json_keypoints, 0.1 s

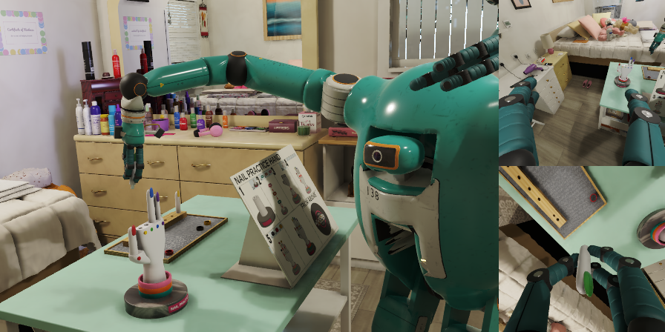R 456 -603 248, 9 -15 -98, 15 98 -14, 0, tips 0 -9 144, 12 16 147, -12 -1 143. L 355 230 510, 73 -57 -37, -65 -74 -15, 126, tips 0 75 145, 12 -74 147, -12 -74 147. Base. Camera 969 648 564, -57 -79 -23, -80 59 -5
{"right": {"points": [445.2, -585.1, 366.2, 454.1, -613.2, 249.4, 457.1, -593.7, 246.6], "thumb": [0.0, -8.7, 144.4], "index": [11.5, 16.3, 147.3], "middle": [-11.5, -0.7, 143.1]}, "left": {"points": [267.3, 298.8, 553.7, 307.6, 175.9, 498.8, 403.1, 284.3, 520.5], "thumb": [0.0, 75.1, 145.4], "index": [11.5, -74.1, 146.5], "middle": [-11.5, -74.1, 146.5]}, "base": [0.0, 0.0, 0.000]}

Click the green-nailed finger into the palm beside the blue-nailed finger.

{"right": {"points": [467.2, -549.0, 398.2, 476.6, -576.2, 281.3, 480.0, -556.7, 278.7], "thumb": [0.0, 5.3, 137.4], "index": [11.5, -4.7, 138.3], "middle": [-11.5, -5.4, 140.0]}, "left": {"points": [267.4, 298.9, 553.0, 307.7, 176.0, 498.3, 403.2, 284.3, 520.0]}}
